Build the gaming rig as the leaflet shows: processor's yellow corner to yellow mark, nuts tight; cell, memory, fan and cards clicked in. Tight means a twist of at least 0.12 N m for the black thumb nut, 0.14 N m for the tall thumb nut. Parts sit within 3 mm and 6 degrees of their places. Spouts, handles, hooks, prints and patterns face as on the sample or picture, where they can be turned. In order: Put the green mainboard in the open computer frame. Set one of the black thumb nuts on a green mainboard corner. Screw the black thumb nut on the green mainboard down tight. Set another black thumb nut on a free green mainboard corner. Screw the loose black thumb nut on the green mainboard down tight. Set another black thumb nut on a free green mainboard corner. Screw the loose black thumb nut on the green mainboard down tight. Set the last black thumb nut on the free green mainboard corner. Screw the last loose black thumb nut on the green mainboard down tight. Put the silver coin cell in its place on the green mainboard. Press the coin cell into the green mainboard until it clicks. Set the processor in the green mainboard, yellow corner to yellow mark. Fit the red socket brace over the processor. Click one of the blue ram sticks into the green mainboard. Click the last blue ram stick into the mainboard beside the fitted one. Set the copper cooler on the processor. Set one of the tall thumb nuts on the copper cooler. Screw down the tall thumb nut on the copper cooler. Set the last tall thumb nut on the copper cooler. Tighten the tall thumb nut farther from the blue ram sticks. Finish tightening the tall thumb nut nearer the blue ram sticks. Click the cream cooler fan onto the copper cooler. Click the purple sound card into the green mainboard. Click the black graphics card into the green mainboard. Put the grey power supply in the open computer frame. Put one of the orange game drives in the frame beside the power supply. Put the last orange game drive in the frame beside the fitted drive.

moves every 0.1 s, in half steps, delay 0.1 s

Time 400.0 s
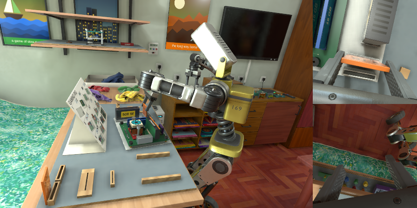C522 R572587587500600500570500428069e632559615 L488612524466593486461500592068e494549462

hold
hold
hold
L500482500
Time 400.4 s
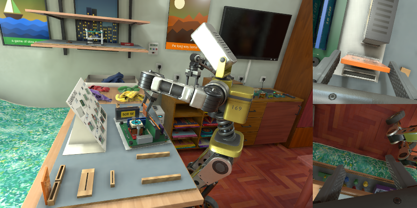C522 R572587587500600500570500428069e632559616 L489613524466593486461500592080e494549462

L499454498
L495424489503492503500
L488404470509478505500
L476408443512464508500
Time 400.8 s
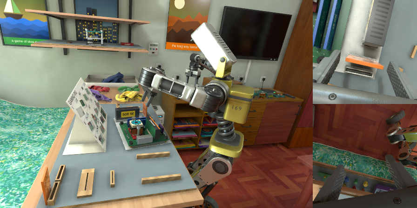C522 R572587587500600500570500428069e632559616 L487598521465593486455496589080e495542458

L463428416515458509500
L456452399518454510500
L452470390518450510500
L451484388518448511505e511502389
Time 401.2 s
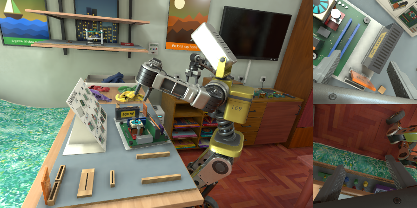C522 R572587587500600500570500428069e632559615 L478586501464592486429482568080e495539437

L451494388519446513500e518508390
L453502388522444514500
L452506390524442513500
L452506390524440513500
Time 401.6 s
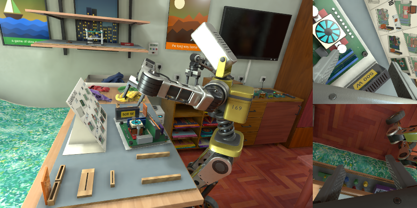C522 R572587587500600500570500428069e632559615 L468586477461591485411466529085e500543414

L452508392524440513500
L452510392526438514500
L452510392526438514500
L452508392526440514500
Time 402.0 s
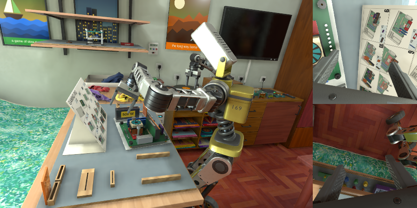C522 R572587587500600500570500428069e632559615 L458588454459590484413456480085e509551397

L452508392527440516500
L452508392527440516500
L452510392527440516500
L452510392529440515500
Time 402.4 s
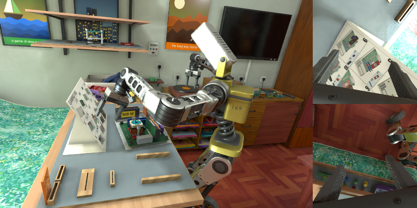C522 R572587587500600500570500428069e632559615 L447590430456588484437456436085e518557386

L452508392529442515500
L452508392526444514500
L452508390526446514500
L452510390526446514500
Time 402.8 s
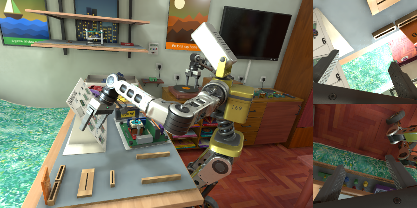C522 R572587587500600500570500428069e632559615 L437592407454587483475469408085e524559382

L453510388526448514500
L451510388526452514500
L450508387524456513500
L451510393521460512500
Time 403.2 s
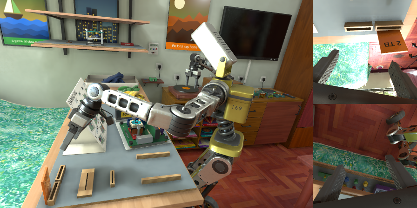C522 R572587587500600500570500428069e632559615 L427594382452586482513487402085e524560382

Re499500498 L455514402518466511500e471488522
L465522424513476509500e470488525
L476532452507484506500
L487528477503490503500
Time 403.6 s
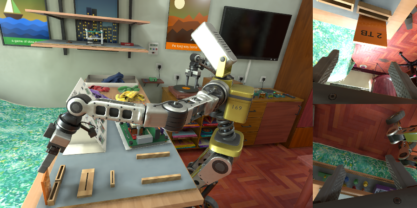C522 R572587587500600500570500428069e632559616 L419599365450585482533499406085e518558387

L495514494
hold
hold
hold
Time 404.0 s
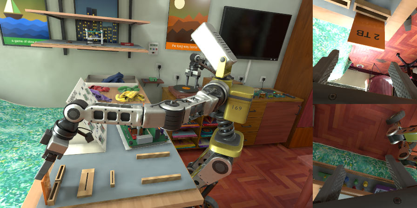C522 R572587587500600500570500428069e632559616 L419601364450585481535500406085e517558387

L500502500
L501502502
L499502503
hold
hold
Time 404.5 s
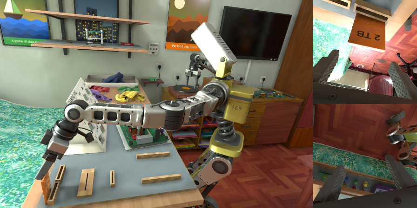C522 R572587587500600500570500428069e632559616 L419601364450585481535500406085e517558387

hold
L500530500
L500558500
L500564500502500499500
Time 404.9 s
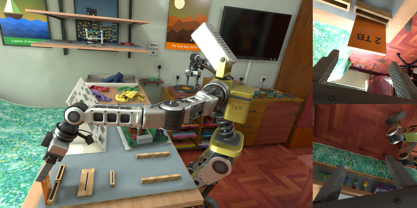C522 R572587587500600500570500428069e632559616 L419607364450585481535500406085e517559387

L500548500
L500526500
hold
L500502500
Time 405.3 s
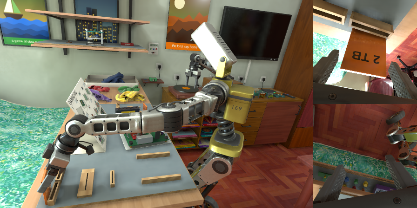C522 R572587587500600500570500428069e632559616 L419614364450585482535500406085e517561388

L500500500500500500460
L500500500500500500460
L500500500500500500460
L500500500500500500490
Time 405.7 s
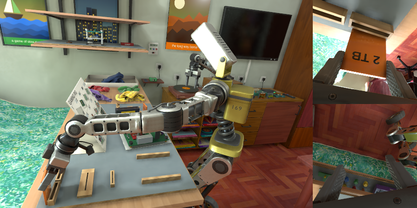C522 R572587587500600500570500428069e632559616 L419614364450585482535500406068e516561388

L500500500500500500490
L500500500500500500490
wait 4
L500468500
L503434503500502500500
L514408516496510495500
L528400533491520489500
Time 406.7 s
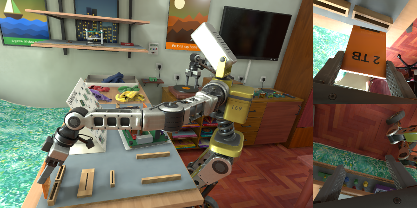C522 R572587587500600500570500428069e632559616 L420602366451585483532499405068e518559386

L547410558488528484500
L565432580488534479500
L576454593487540477500
L578470598487542477500
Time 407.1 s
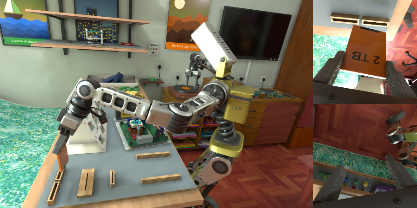C522 R572587587500600500570500428069e632559616 L432587381459590485507487401068e524558382

L582480601489546476500
L583486603490550474500
L583488603490552474500
L581490604493554475500
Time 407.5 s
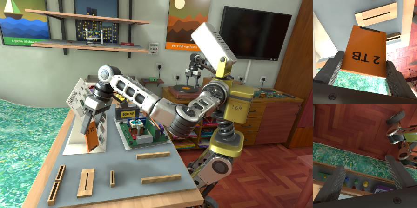C522 R572587587500600500570500428069e632559616 L450583402470595490470480407068e526559380

L579490605495556474500
L576490604495558474500
L573490605497560475500
L574490607500562476500
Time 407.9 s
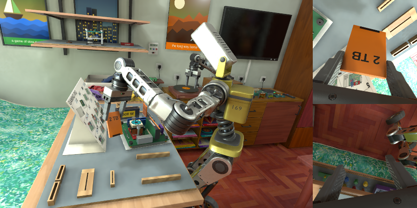C522 R572587587500600500570500428069e632559616 L466580424484599495432485428068e523557383

L572488608502562475500e471470527
L568488610504562476500
L565486611508562479500
L561488613510562478500
